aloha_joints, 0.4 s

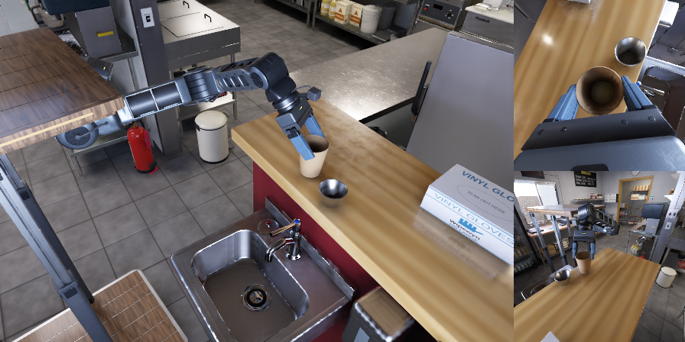R joints 14 97 64 81 106 85 -28, 737 -573 1347, 25 -55 -80, -91 -42 0, 76. Torso joints 418. Camera 151 -1045 1915, 48 57 -67, 77 -64 0
[0.247, 1.689, 1.110, 1.415, 1.843, 1.482, -0.497, 0.81, 0.418]

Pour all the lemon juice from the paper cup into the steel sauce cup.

[0.312, 1.783, 1.114, 1.282, 1.807, 1.520, -0.357, 0.80, 0.418]
